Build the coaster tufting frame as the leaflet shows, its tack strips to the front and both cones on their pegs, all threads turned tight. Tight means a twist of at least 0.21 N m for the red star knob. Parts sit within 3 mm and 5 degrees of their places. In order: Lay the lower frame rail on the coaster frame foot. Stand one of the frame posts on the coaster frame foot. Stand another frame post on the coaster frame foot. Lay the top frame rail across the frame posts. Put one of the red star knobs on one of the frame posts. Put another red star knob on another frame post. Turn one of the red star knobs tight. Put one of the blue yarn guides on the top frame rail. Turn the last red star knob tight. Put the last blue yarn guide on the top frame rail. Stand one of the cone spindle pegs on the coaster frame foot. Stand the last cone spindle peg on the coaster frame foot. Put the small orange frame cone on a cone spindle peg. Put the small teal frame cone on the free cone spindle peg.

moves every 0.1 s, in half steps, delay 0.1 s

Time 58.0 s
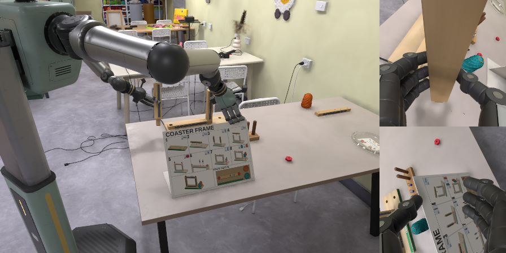C530 R547624496555578530498537407058t500461645i523537646m500537647r477537647e482547405 L449658602582553523546465418031t500524644i523476646m500476647r477476646e338567604

L565498552546518499500
L545512537530512499500
L519514518515506500500
hold
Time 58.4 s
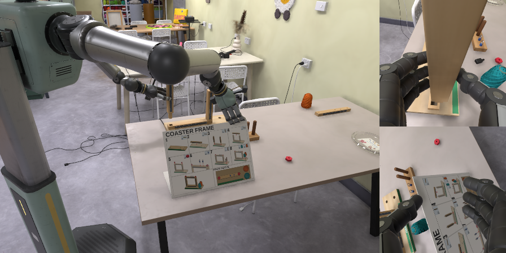C530 R547624496554578530497537407058t500461645i523537646m500537647r477537647e482547405 L465657614586543528532498405031t500525644i523476646m500476647r477476646e351569598

hold
hold
hold
hold
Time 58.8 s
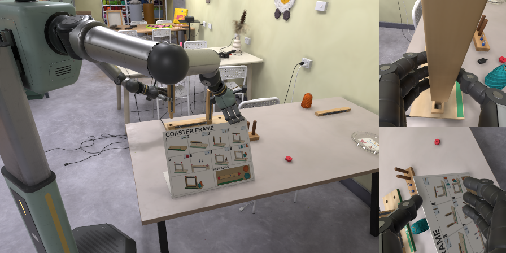C530 R546624496555578530497537407058t500461645i523537646m500537647r477537647e482547405 L465658615586543528531500405031t500525644i523476646m500476647r477476646e352570597

hold
hold
L497498497
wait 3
L493520499502500499500
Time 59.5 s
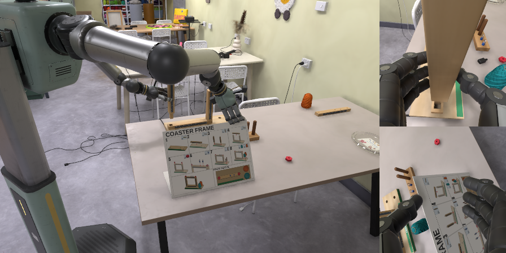C530 R547624496555578530498537407058t500461645i523537646m500537647r477537647e482547405 L465658615586543528531500405031t500525644i523476646m500476647r477476646e352570597

L488540499
L490542498501500497500
L494526501501498497500
L495522498
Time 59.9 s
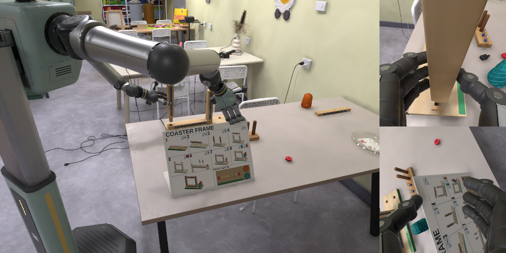C530 R547624496555578530497537407058t500461645i523537646m500537647r477537647e482547405 L465665615586542529531500405031t500525644i523476646m500476647r477476646e353576594

L497514499
L497510499
L496508500
L496508500
